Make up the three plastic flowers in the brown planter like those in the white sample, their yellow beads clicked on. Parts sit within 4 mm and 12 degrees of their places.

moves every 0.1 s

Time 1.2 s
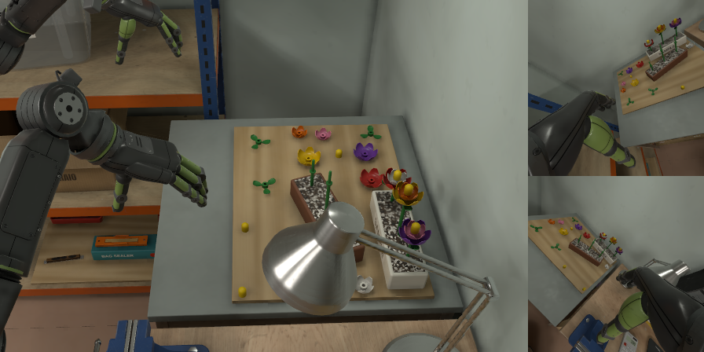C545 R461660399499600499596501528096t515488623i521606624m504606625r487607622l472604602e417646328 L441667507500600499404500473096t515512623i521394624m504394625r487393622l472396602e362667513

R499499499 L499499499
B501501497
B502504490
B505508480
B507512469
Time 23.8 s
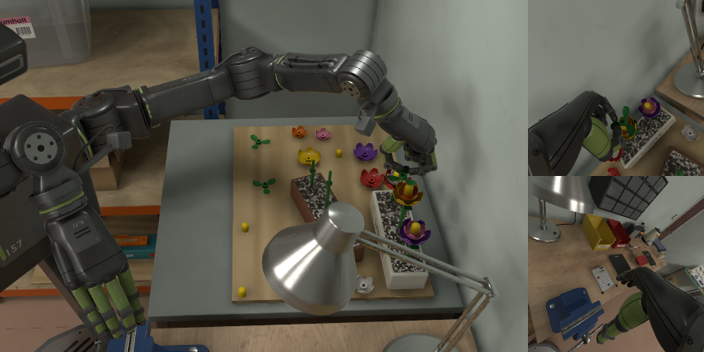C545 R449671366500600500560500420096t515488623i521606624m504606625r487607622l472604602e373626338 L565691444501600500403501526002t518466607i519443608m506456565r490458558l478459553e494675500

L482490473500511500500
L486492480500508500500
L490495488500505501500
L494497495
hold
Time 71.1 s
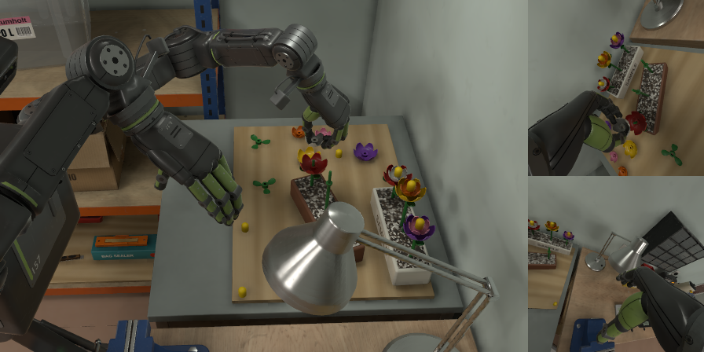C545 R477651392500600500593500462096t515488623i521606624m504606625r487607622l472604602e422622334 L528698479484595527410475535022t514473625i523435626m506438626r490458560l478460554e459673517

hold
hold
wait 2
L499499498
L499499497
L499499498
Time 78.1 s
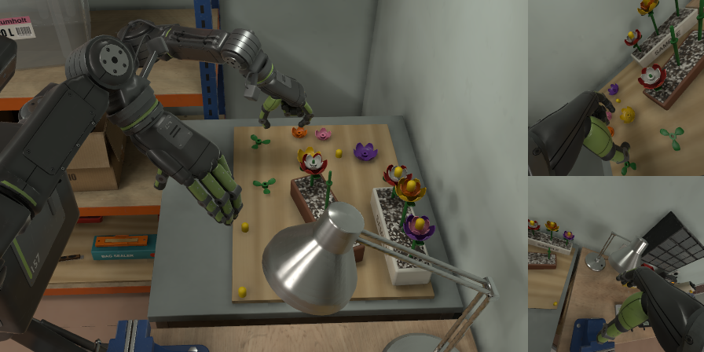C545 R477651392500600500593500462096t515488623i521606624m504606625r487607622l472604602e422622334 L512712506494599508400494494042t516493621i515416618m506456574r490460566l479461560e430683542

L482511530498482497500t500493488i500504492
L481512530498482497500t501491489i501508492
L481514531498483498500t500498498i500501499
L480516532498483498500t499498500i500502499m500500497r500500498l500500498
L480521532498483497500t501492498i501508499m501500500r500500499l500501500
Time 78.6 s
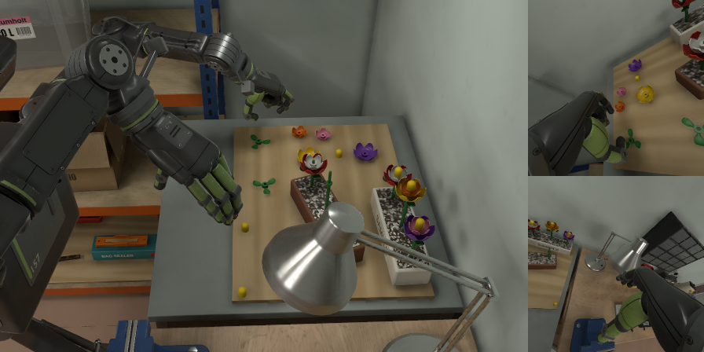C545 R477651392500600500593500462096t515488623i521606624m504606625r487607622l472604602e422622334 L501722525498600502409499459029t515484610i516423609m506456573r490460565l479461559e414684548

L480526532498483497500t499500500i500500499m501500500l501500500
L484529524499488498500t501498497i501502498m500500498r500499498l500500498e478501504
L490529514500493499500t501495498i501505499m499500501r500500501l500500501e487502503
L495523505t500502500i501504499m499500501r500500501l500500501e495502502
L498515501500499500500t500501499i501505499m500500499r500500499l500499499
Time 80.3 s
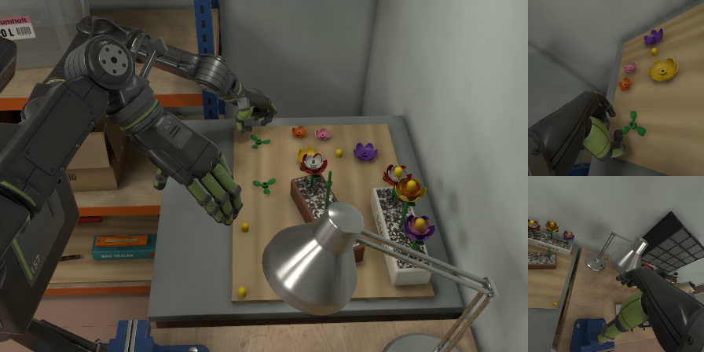C545 R477651392500600500593500462096t515488623i521606624m504606625r487607622l472604602e422622334 L495740534500600500417500445015t517474607i517432608m506457574r490460566l479461560e404685550

L497520498
L498516498
L498509498
L499503499
hold
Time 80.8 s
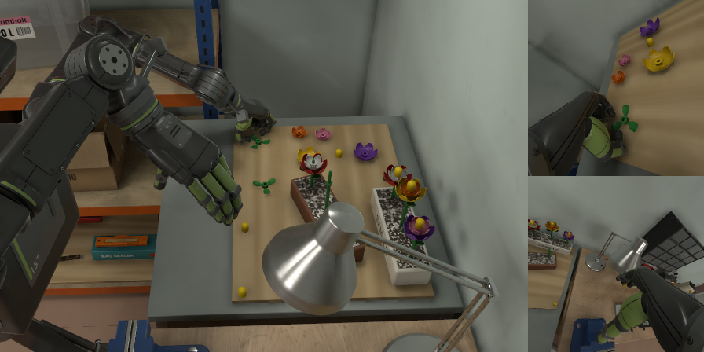C545 R477651392500600500593500462096t515488623i521606624m504606625r487607622l472604602e422622334 L495747534500600500417500445015t517474607i517432608m506457574r490460566l479461560e405685550

hold
Lt500495500i500505500
hold
L499500499i500505500
Li501505500
Li501505500
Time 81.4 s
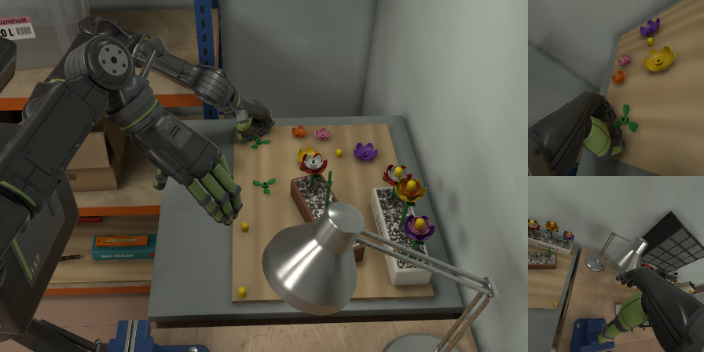C545 R477651392500600500593500462096t515488623i521606624m504606625r487607622l472604602e422622334 L495747534500600500417500445008t517470607i518437608m506457574r490460566l479461560e405685550

Lt500498499i500505500
Lt500497499i500505500
Lt500496500i500505500
Li501505500
Lt500500499i500501499
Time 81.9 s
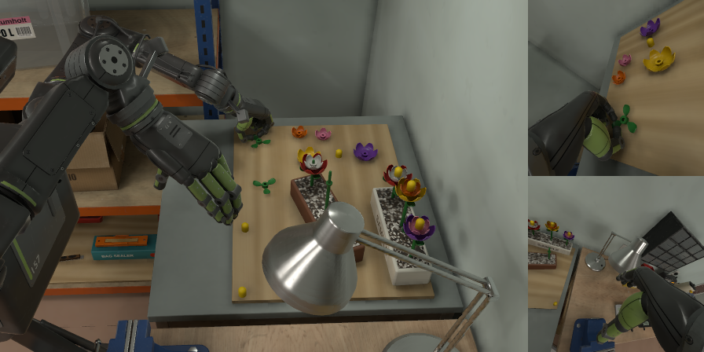C545 R477651392500600500593500462096t515488623i521606624m504606625r487607622l472604602e422622334 L495747534500600500417500445003t517467607i518442608m506457574r490460566l479461560e405685550

Lt501498498i501503498m500500498r500500498l500500498
Lt501497498m500500497r500500497
L499499499i501504499m500500497r500500497l500500497
Lm500500497r500500497
Lt500497498m500500497r500500497l501500498
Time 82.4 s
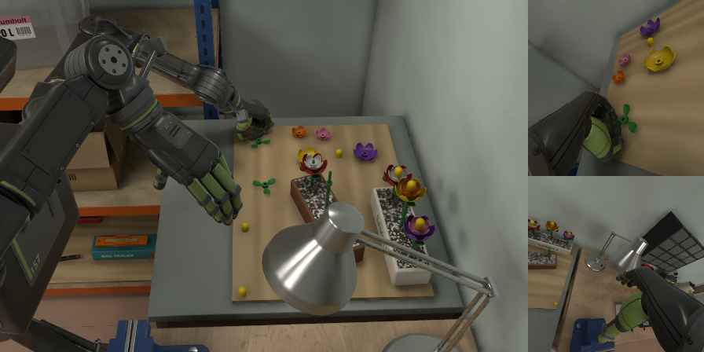C545 R477651392500600500593500462096t515488623i521606624m504606625r487607622l472604602e422622334 L495747534500600500417500445002t518467606i519442608m506457571r490460563l479461557e405685550

Lm500500497r500500497l501499498
hold
L499497499m500500497r500499498l500499498
L499494499m500499499
L500485498i500505498r499499500
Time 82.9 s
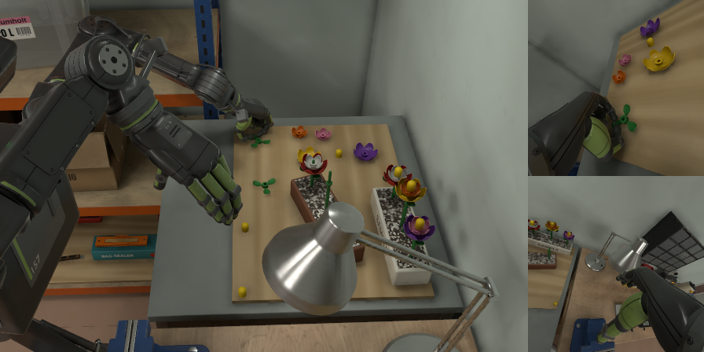C545 R477651392500600500593500462096t515488623i521606624m504606625r487607622l472604602e422622334 L494747534500600500417500445002t518466606i519442608m506456566r491459560l479460554e404685550

L501475497m500500501l500500501
L505466491501503500500
L511460480501507500500
L516460469501510500500
L520464462502513500500
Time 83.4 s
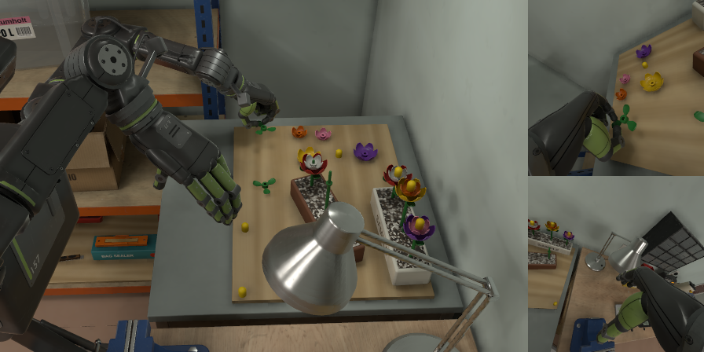C545 R477651392500600500593500462096t515488623i521606624m504606625r487607622l472604602e422622334 L499729526500600501412501452002t518466606i518442609m506456567r490459560l478459555e409685549

L522469458502516500500
L523473457502517500500
L523476456503518500500
L522478456503519500500
Re500500500 L521479458502519500500e533495485
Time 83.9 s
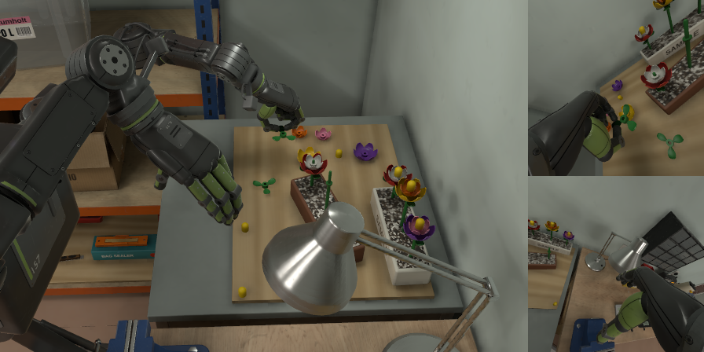C545 R477651392500600500593500462096t515488623i521606624m504606625r487607622l472604602e422622334 L512715504501600506401502483002t518466606i518442609m506456567r490459560l478459555e429686543

L521480458502519500500
L521481459502518499500
L521483458502518499500
L522483457502519499500
L522483455502519500500
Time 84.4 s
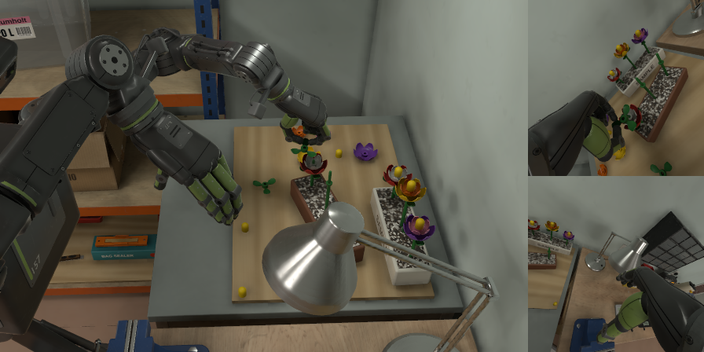C545 R477651392500600500593500462096t515488623i521606624m504606625r487607622l472604602e422622334 L524706482504600509402502518002t518466606i518442609m506456567r490459560l478459555e447683532

L523482454502518500500
L524482453503518499500
L524484453503517499500e529489462
L523485453502515499500e527487460
L521488456501513500500
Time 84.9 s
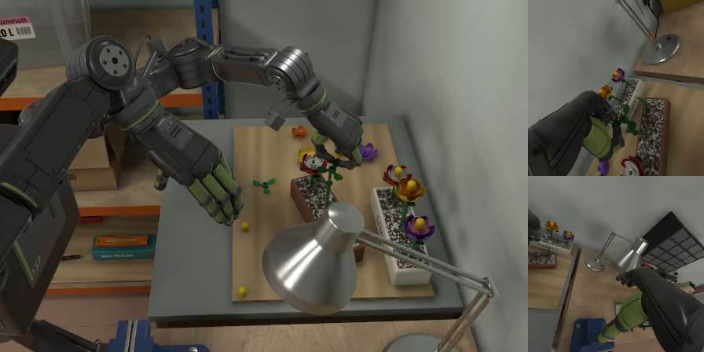C545 R477651392500600500593500462096t515488623i521606624m504606625r487607622l472604602e422622334 L536698460507599512411500546002t518466606i518442609m506456567r490459560l478459555e463678512

L519492462501510500500
L513500472501507499500
L505506487
L500508497
Lt499498499i501505496m500500501
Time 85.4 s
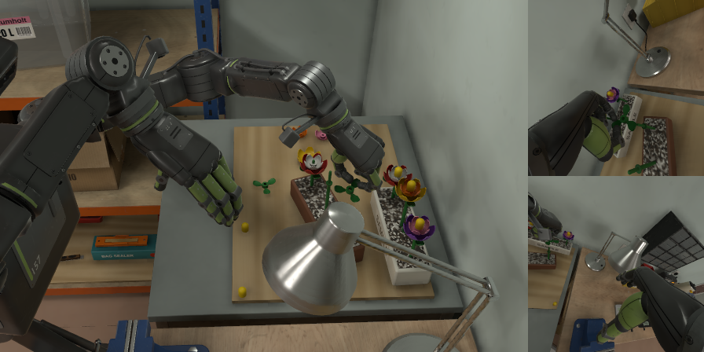C545 R477651392500600500593500462096t515488623i521606624m504606625r487607622l472604602e422622334 L544698445509599513418500558002t518466606i518442609m506456567r490459560l478459555e469677501

hold
L499499500
hold
hold
hold
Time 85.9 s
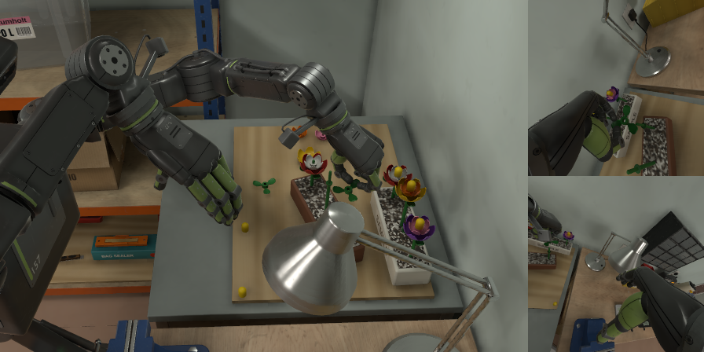C545 R477651392500600500593500462096t515488623i521606624m504606625r487607622l472604602e422622334 L544699446509599512418500558002t517467607i518442607m506456568r490459560l478459555e469677502

hold
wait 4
L499501500499500502500
L499504500498499504500t500497498i501504499
L500506500497498507500
L500507500496497509500
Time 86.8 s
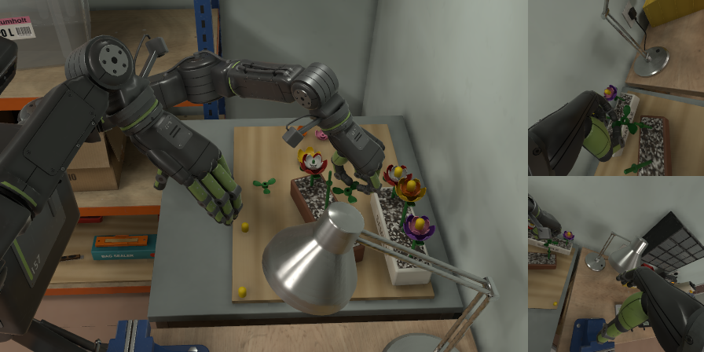C545 R477651392500600500593500462096t515488623i521606624m504606625r487607622l472604602e422622334 L544700446503599510417497556002t517467607i519442608m506456568r490459560l478459555e469678500

L500511500496498508500
L499515500497499506500
L498515500
L499510500500499501500
L499505500
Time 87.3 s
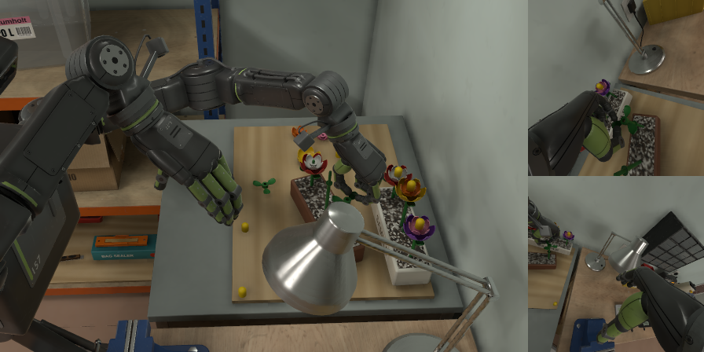C545 R477651392500600500593500462096t515488623i521606624m504606625r487607622l472604602e422622334 L544707446493600505417492555002t517467607i519442608m506456568r490459560l478459555e470681499

hold
hold
hold
hold
L498499499499500498500
L498500499498499494500
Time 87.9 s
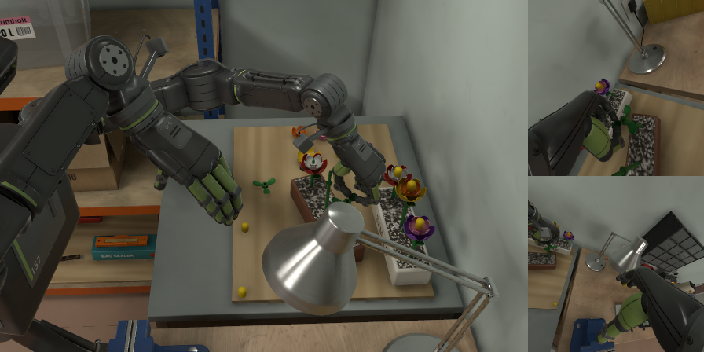C545 R477651392500600500593500462096t515488623i521606624m504606625r487607622l472604602e422622334 L544708446495600504416494554002t517467607i519442608m506456568r490459560l478459555e470682500

L498501500498499493500
L498502500
L499504499
L499505498
L499505499
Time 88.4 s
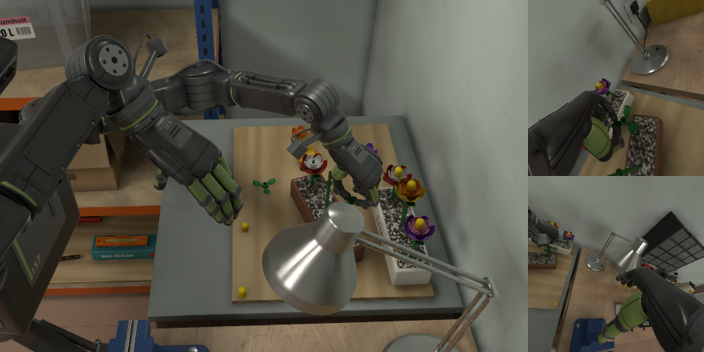C545 R477651392500600500593500462096t515488623i521606624m504606625r487607622l472604602e422622334 L544711446500600503416498554002t517467607i519442608m506456568r490459560l478459555e469684503

L499504500
L499504500e498499501
L498504499
L499503499
L499505500
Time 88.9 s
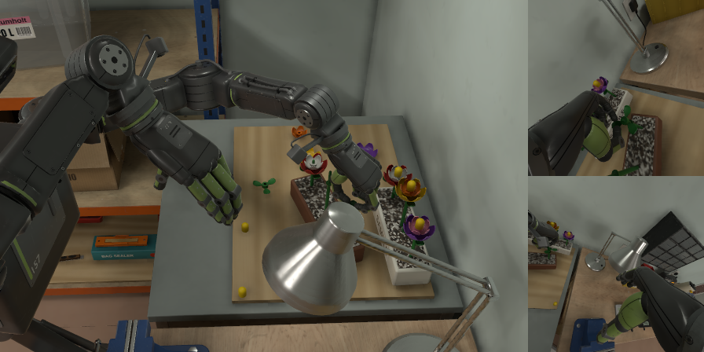C545 R477651392500600500593500462096t515488623i521606624m504606625r487607622l472604602e422622334 L544714446500600503416498554002t517467607i519442608m506456568r490459560l478459555e468685504

L499505500
L499504500
L499503499t501496497
L499504499
L499504499
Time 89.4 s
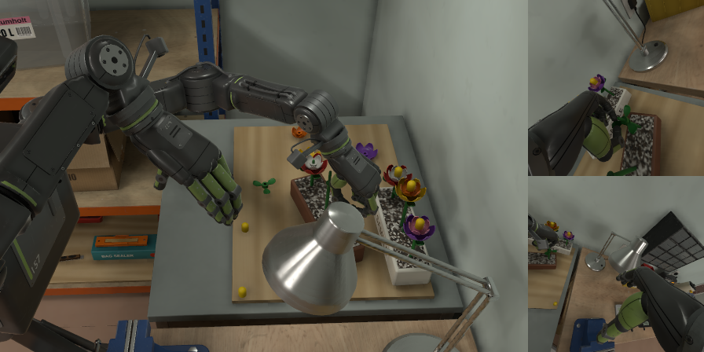C545 R477651392500600500593500462096t515488623i521606624m504606625r487607622l472604602e422622334 L544716446500600503416498554002t517467607i519442608m506456568r490459560l478459555e468686504

L499504499
L499503500
hold
hold
L499500499t500498499i500502499
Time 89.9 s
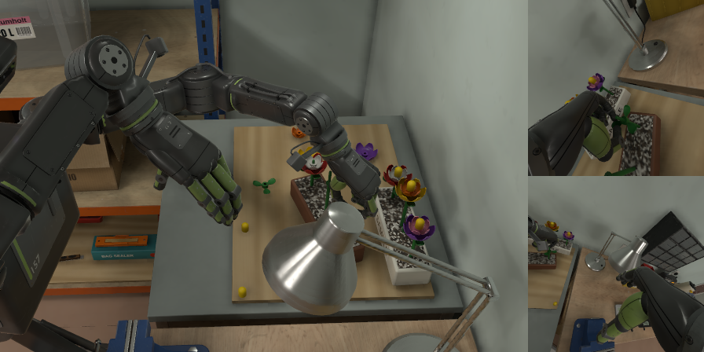C545 R477651392500600500593500462096t515488623i521606624m504606625r487607622l472604602e422622334 L544718446500600503416498554002t518467606i519442608m506456568r490459560l478459555e468687504

Lt499500500i500501500
Lt500502500i500498500
Lt500505500i500495500
Lt500507500i499491500m500500502r500500502l500501501
Lt500504500i499494500m500500504r500501503l500500502
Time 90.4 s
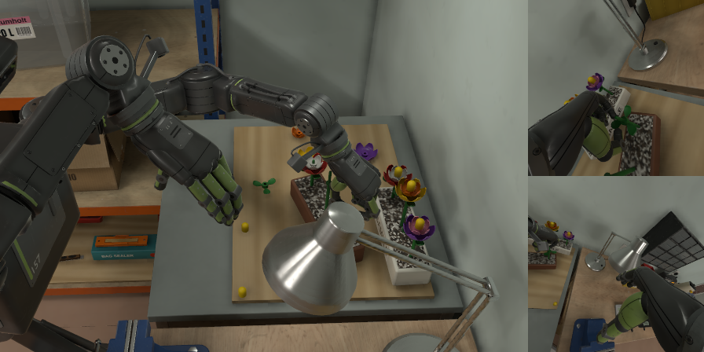C545 R477651392500600500593500462096t515488623i521606624m504606625r487607622l472604602e422622334 L544718446500600503416498554012t517473606i518435608m506456569r490459561l478460555e468687504

Lt500501500m500500504r500501504l500500502
Lm500500503l500500502
L498496500m500500502r500500502
L499491500m500500502r500500502l500500501
L499483499l501500501
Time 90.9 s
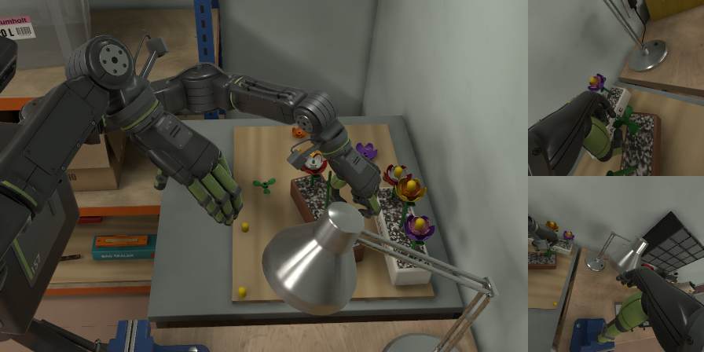C545 R477651392500600500593500462096t515488623i521606624m504606625r487607622l472604602e422622334 L544716446500600503416498554012t517473606i518434608m506456574r490460565l478460558e468687504

L499473499
L495466504
L488465512500501500500l500501501
L480473524499503500500t500502500i499498500
L473487534499505500500
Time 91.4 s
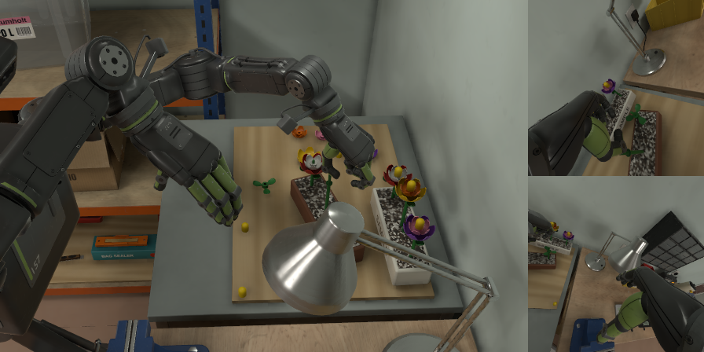C545 R477651392500600500593500462096t515488623i521606624m504606625r487607622l472604602e422622334 L538701453500600502417499556014t517474606i517433608m506456574r490460566l478461559e466681508

L469499540500506500500
L468505540499506500500e472507539
L468509540499507501500e469508538
L469512539499507501500e467509535
L470514537500507500500e464508532
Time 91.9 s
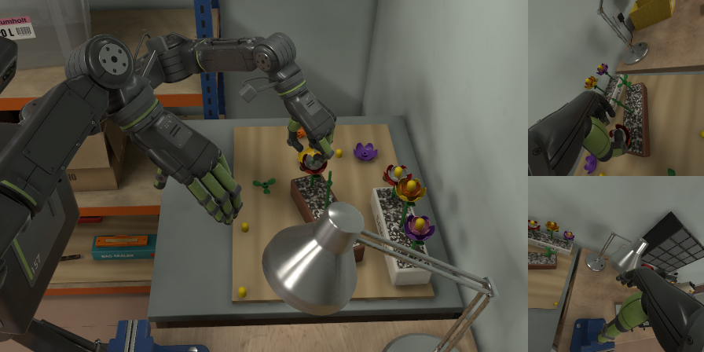C545 R477651393500600500593500462096t515488623i521606624m504606625r487607622l472604602e422622334 L522706475501600501425500566015t517475606i517432608m506456574r490460566l478461559e450685529

L470519536500507501500
L471522535499507501500
L473527533499506501500
L477533529500506500500
L482539521500505500500
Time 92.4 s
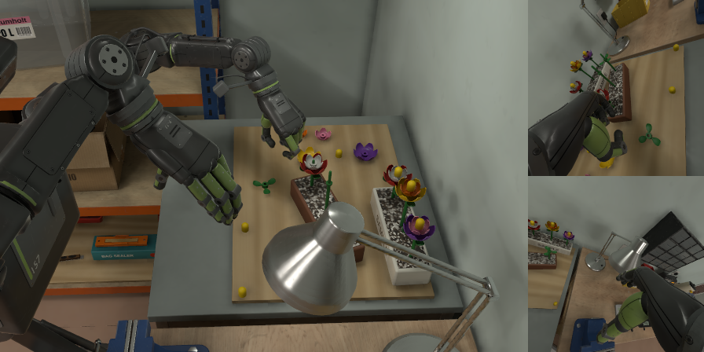C545 R477651393500600500593500462096t515488623i521606624m504606625r487607622l472604602e422622334 L508721492501600500433501574015t517475606i517432608m506456574r490460566l478461559e430689542

L488540513
L494536505500501501500
L497528501500501500500
L499518500
L499509499
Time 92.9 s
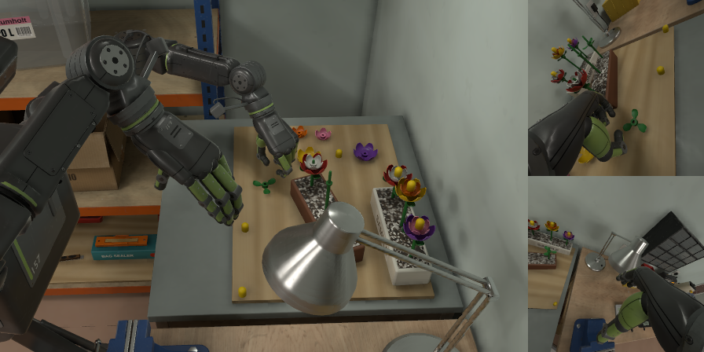C545 R477651392500600500593500462096t515488623i521606624m504606625r487607622l472604602e422622334 L506737495501600500434500575015t517475606i517432608m506456574r490460566l478461559e424691545

L499503499
hold
hold
L499498499
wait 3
L499504498
L499510497500500501500
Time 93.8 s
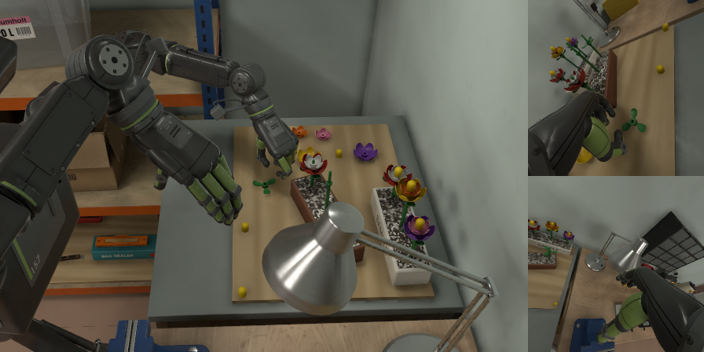C545 R477651392500600500593500462096t515488623i521606624m504606625r487607622l472604602e422622334 L506738494501600500434501575015t517475606i517432608m506456574r490460566l478461559e424691545

L499516496
L499519497
L499518498
L501512499
hold
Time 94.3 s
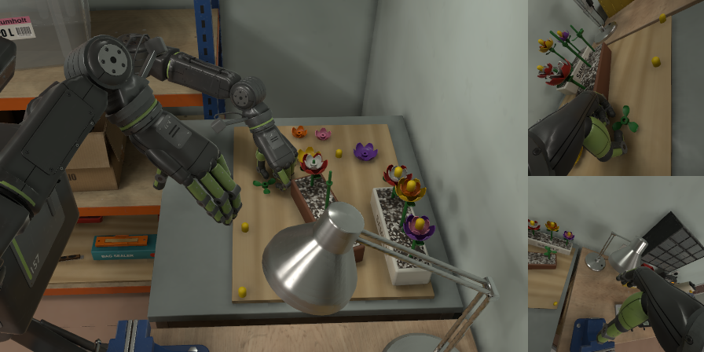C545 R477651392500600500593500462096t515488623i521606624m504606625r487607622l472604602e422622334 L506746493500600500435500576015t517475606i517432608m506456574r490460566l478461559e425693544

hold
Li500499500
hold
Lt500495500i500504500
hold
Li500505500
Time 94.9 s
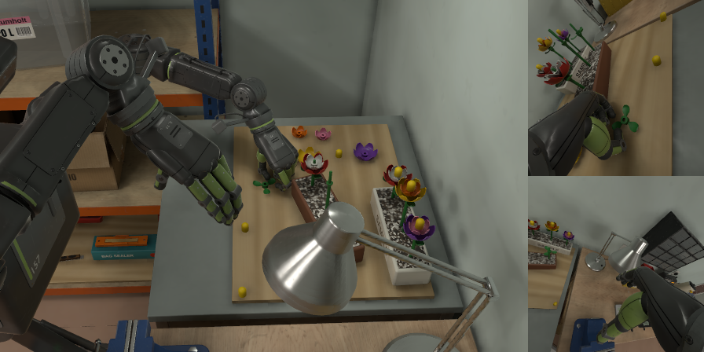C545 R477651392500600500593500462096t515488623i521606624m504606625r487607622l472604602e422622334 L506747493500600500434500575010t517470607i518435608m506456574r490460566l478461559e425693544

Lt500498500i500505500
Li500505500
Lt500498500i500505500
Lt500497500i500505500
L499500499t500497500i500505500
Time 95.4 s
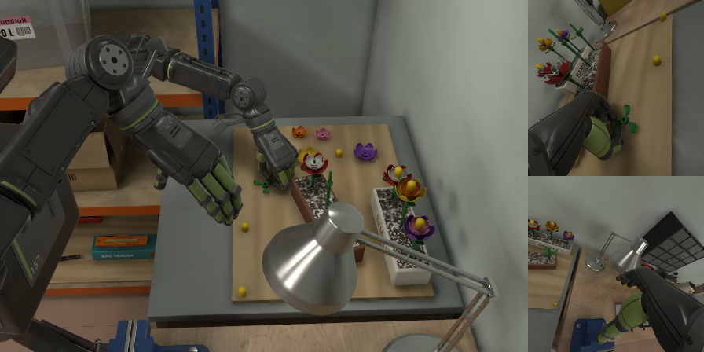C545 R477651392500600500593500462096t515488623i521606624m504606625r487607622l472604602e422622334 L506747493500600500434500575004t517468607i518441608m506456574r490460566l478461559e425693544

Lt500497500i500505500
Lt500500499i500501499
Lt501497498i501503498m500500498r500500498l501500499
L499500500t501497497m500500497r500500497l501499497
Lt501496498i501504498m500500497r500500497
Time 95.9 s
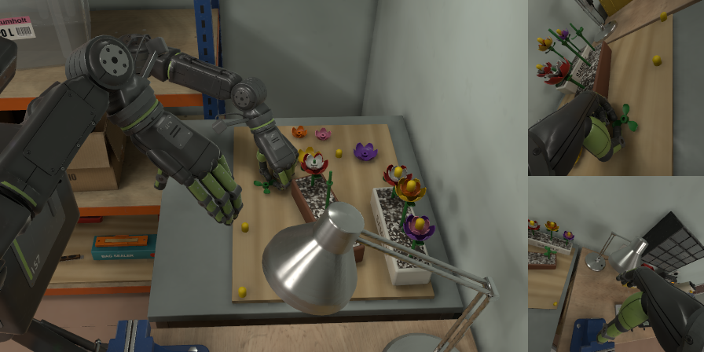C545 R477651392500600500593500462096t515488623i521606624m504606625r487607622l472604602e422622334 L506747493500600500434500575002t518467606i519442608m506456572r490460564l479460557e425693544

L498499499m500500497r500500497l501500498
Lm500500497r500500497l500500498
hold
Lm500500497r500500497l500500498
L499498499m500500497r500499498l500499498
L499496499
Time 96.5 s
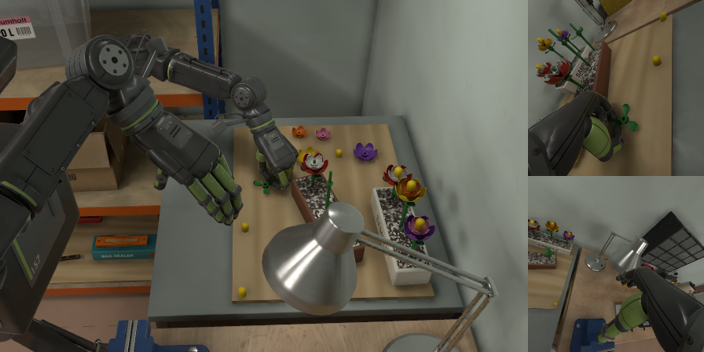C545 R477651392500600500593500462096t515488623i521606624m504606625r487607622l472604602e422622334 L506747493500600500434500575002t518467606i519442608m506456567r490460559l478460554e425693544

L499492499m500499500r500498500l501500500
L499483499m500500501r500499501l501500501
L500475499
L501465498m500500501l500500501
L502456497501499499500
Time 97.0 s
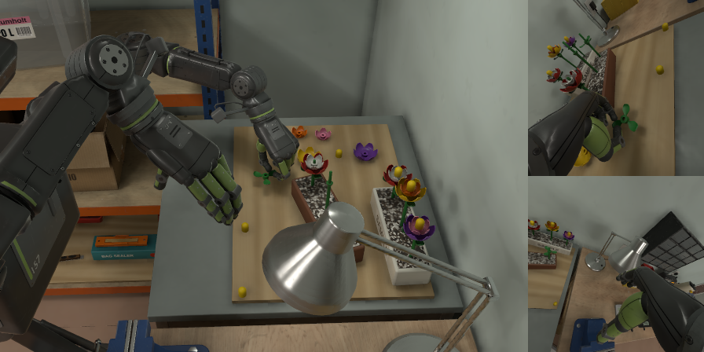C545 R477651392500600500593500462096t515488623i521606624m504606625r487607622l472604602e422622334 L506737493500600500434500575002t518467606i519442608m506456567r490459560l479459554e425692544

L505451493502497499500
L510451489502496498500
L515453484502496498500
L518457481502496498500
L521460477503496497500
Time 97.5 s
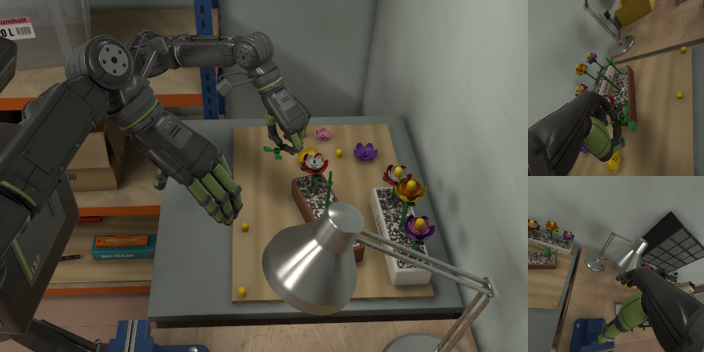C545 R477651392500600500593500462096t515488623i521606624m504606625r487607622l472604602e422622334 L512714488502600503430500572003t518467606i519442608m506456568r490459560l479459554e436689539

L524462474503495497500e535487478
L526467472503495497500
L528469471503495497500
L529474470503495497500
L529478470503496497500
